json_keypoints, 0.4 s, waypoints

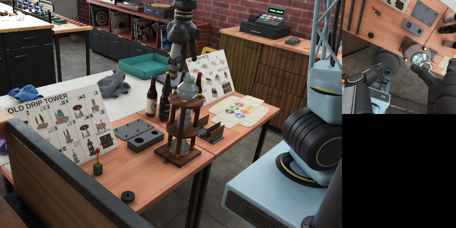R 561 19 427, 0 -1 -100, 44 -90 1, 61, tips 0 -43 175, 30 123 158, 0 41 178, -30 124 157. Base. Camera -95 791 772, 58 -67 -46, -72 -69 10
{"arm": {"points": [560.9, 20.8, 546.7, 543.1, 55.6, 426.2, 578.8, -17.3, 427.2], "thumb": [0.0, -43.2, 175.5], "index": [30.3, 123.4, 158.2], "middle": [0.0, 41.3, 177.9], "ring": [-30.3, 124.3, 156.9]}, "base": [0.0, 0.0, 0.000]}

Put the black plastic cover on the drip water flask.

{"arm": {"points": [538.3, 136.4, 449.6, 520.2, 173.4, 329.6, 556.5, 99.2, 329.6], "thumb": [0.0, -43.6, 175.5], "index": [30.3, 124.4, 157.1], "middle": [0.0, 41.5, 177.9]}, "base": [-0.2, 0.0, 0.000]}
